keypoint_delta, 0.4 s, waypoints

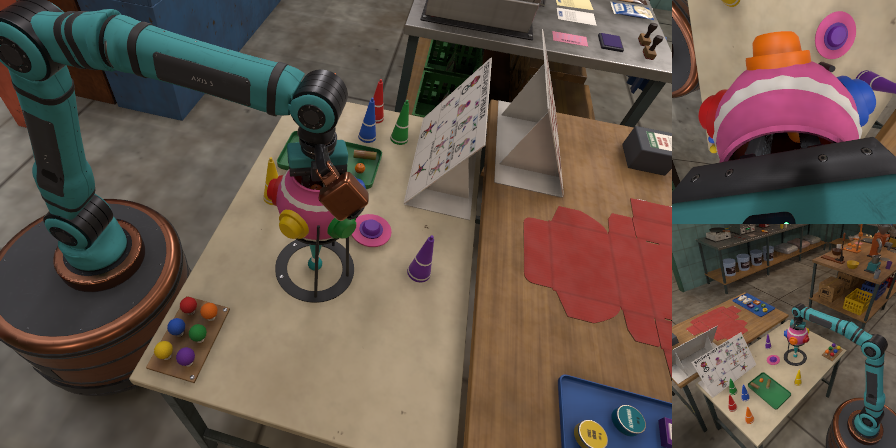R -4 665 633, 0 100 1, 99 0 16, 30. Base. Camera 928, 4 77 64, 100 -6 0

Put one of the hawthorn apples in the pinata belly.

R499499501495501498505501500 B500500500
